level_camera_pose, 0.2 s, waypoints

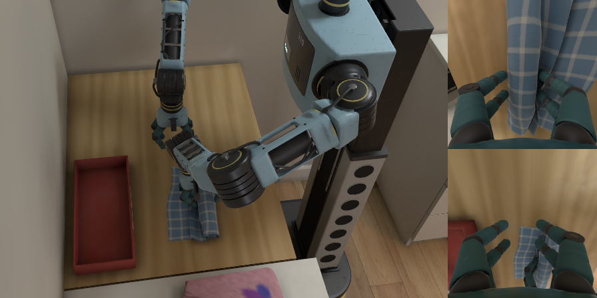R -83 1139 993, 0 100 0, 99 0 15, 42, tips 18 -29 131, 19 29 131, -19 30 131, -19 -29 131. L 12 1199 842, 27 96 2, -95 27 -14, 48, tips 18 33 131, 19 -31 131, -19 -32 131, -19 32 131. Base. Camera 1230, 4 76 65, 100 -5 0
R479785498500600500599500515042t500500500i500500500m500500500r500500500 L503800461527596502405527486048t500500500i500500500m500500500r500500500 B500500500

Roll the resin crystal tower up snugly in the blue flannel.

R479785498500600500599500515043r500499500 L504800461486599497402486487057t500502500i500495500m500495500r500505500
